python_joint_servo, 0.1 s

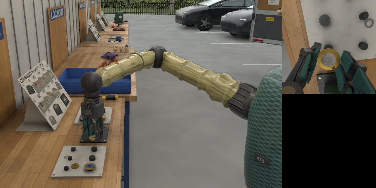R joints -51 108 -128 109 101 86 -10, 654 -478 83, 0 0 -100, 68 -73 0, 42. Torso joints 546. Base. Camera 961 609 660, -41 -85 -33, -90 43 2
arm.servo_j([-0.882, 1.888, -2.231, 1.898, 1.760, 1.509, -0.180])
arm.gripper.move(0.042)
torso.move(0.546)
base.move(0.000, 0.000, 0.000)

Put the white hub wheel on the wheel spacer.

arm.servo_j([-0.840, 1.859, -2.207, 1.877, 1.774, 1.586, -0.387])
arm.gripper.move(0.036)
